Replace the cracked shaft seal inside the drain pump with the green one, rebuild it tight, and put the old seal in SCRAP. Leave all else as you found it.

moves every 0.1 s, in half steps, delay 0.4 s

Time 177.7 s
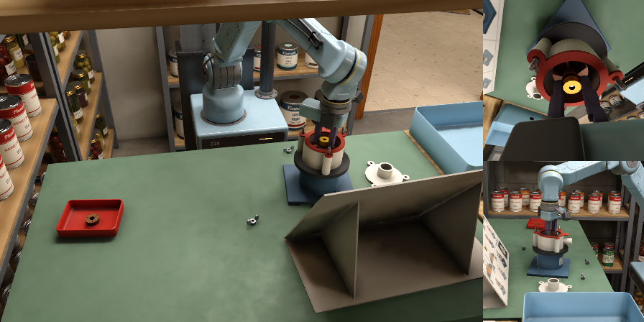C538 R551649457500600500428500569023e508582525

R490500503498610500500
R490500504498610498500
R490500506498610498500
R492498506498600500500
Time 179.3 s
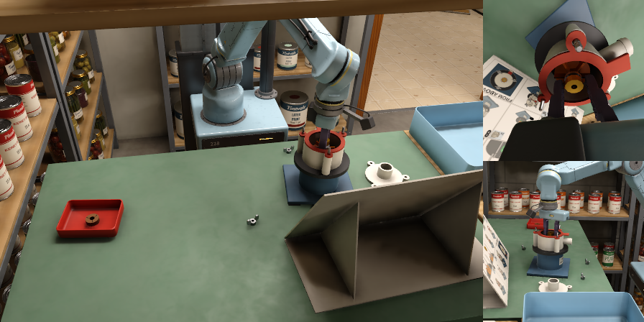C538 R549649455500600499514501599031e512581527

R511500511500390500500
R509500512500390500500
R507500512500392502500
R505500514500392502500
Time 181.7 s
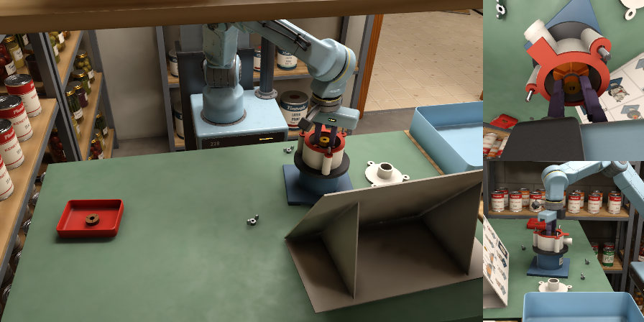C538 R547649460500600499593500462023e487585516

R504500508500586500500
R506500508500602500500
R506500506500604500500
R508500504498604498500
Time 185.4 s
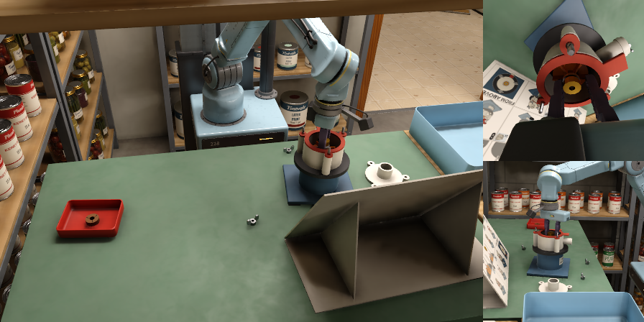C538 R548649457500600500539500592031e515580530

R560476507500494500500
R591498511500494500500
R601538511500492500500e547534484
R597566511500492500500e549540482
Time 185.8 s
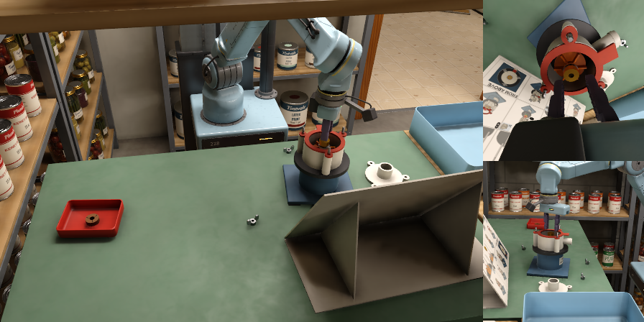C538 R550641456500600500537500593031e516581530

R593582509500492500500e553546481
R593590511500490500500e555552483
R581584510498492500500
R571574508498494500500
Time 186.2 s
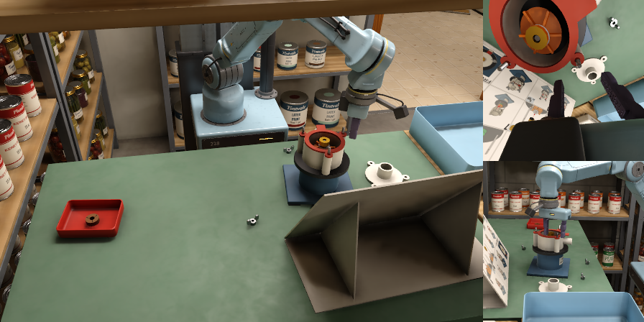C538 R570647459500600500532500595052e526588527

R550552505500494498500
R530532502
R512512501
hold
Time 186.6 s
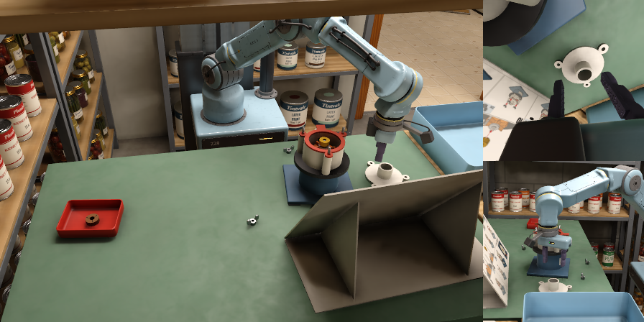C538 R588665461500600500527500596052e538599523

hold
hold
hold
hold
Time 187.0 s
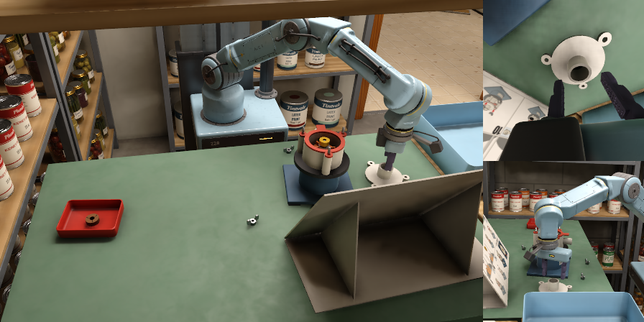C538 R592670461500600500526500597052e540602523

hold
R500514500
R500530500
R500536502500500502500
R502532504
R502524508
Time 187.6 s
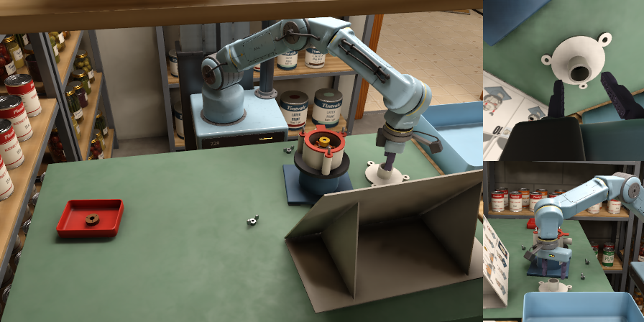C538 R592670461501600500526500597052e540602522

R502514508500500500460
R502504508500498500460
R500502504500498500460
R500500502500500500461
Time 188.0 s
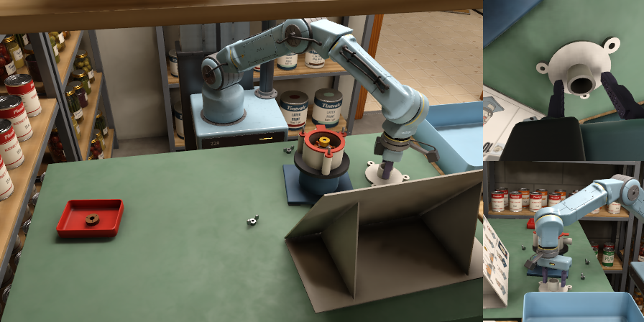C538 R593678462500600500526500597052e541604522

hold
hold
R498476500
R496450498500496500500
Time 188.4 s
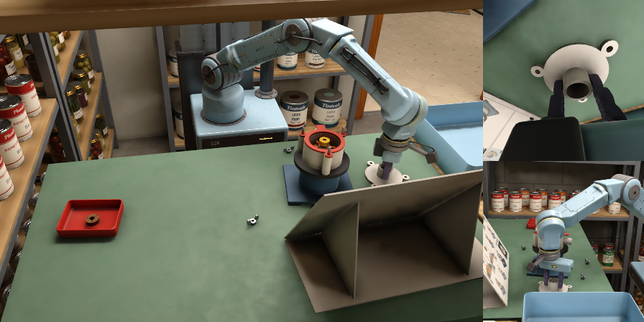C538 R593678463500600500525500597036e541604523

R486416497500486500500
R476396495500478500500
R468384496500472500500
R468384496500470500500
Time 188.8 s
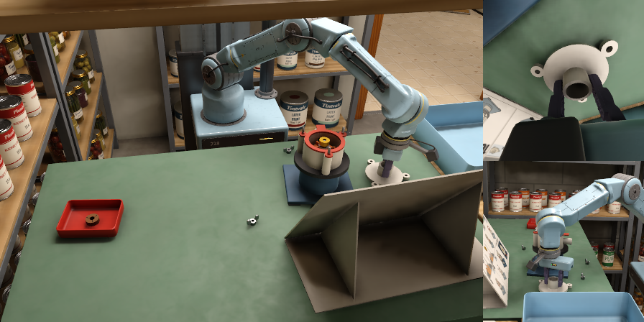C538 R592671463500600500522500597036e541602523

R472400495500474500500
R474416493500478500500
R466444492500480502500
R449470491500478502500
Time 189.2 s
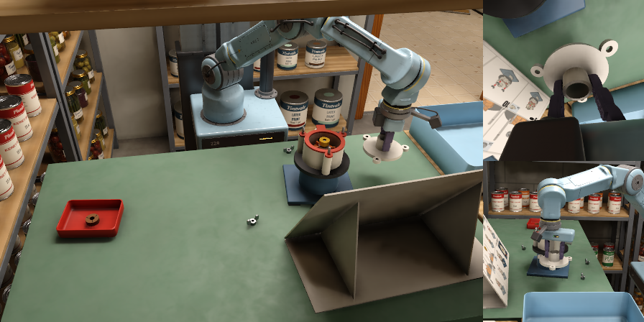C538 R586649462500600499504501600036e534594526

R419484484502474500500
R395492479502470500500e428460502
R391496477500468500500
R405498481500472500500
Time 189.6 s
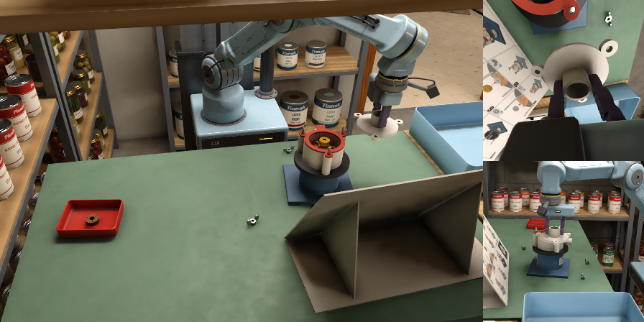C538 R578636461500600499487501599036e529590526

R435498489502480502500
R462498494502488502500
R484498497
hold
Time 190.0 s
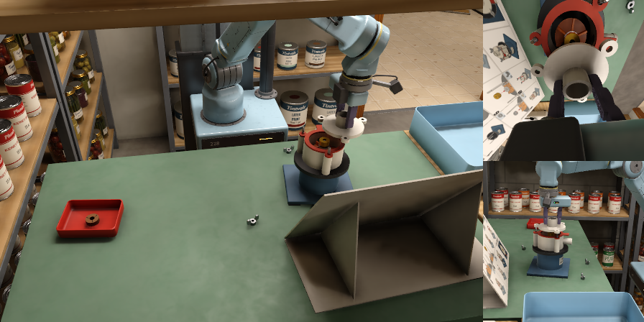C538 R556635456501600499465501594036e514582527

hold
hold
R500500500
hold
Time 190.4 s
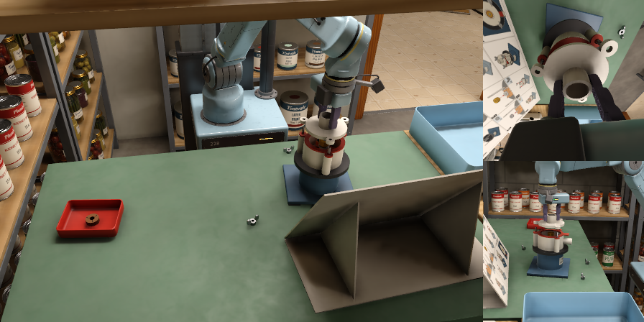C538 R551634455500600500460500592036e512581527

hold
R500506500
R502512500
R502518500
R500520500
R500522500
R500522500
R500520500
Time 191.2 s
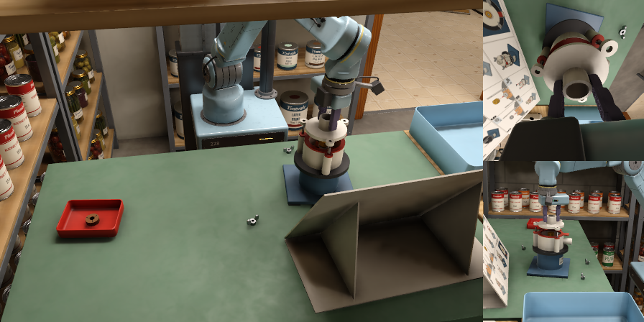C538 R551636455500600500460500592036e512581527

R500514500
R500508500
hold
R500502500500500500500
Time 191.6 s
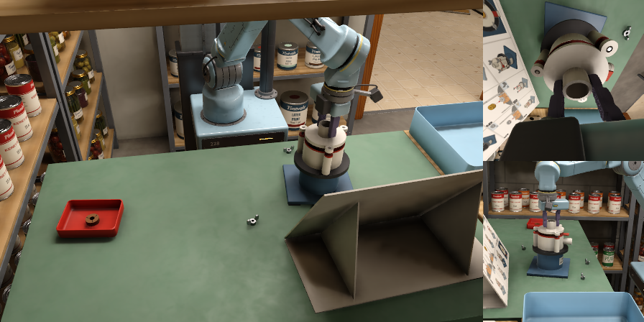C538 R551641455500600500460500592036e512582526

hold
hold
R500502500500500500510
hold
hold
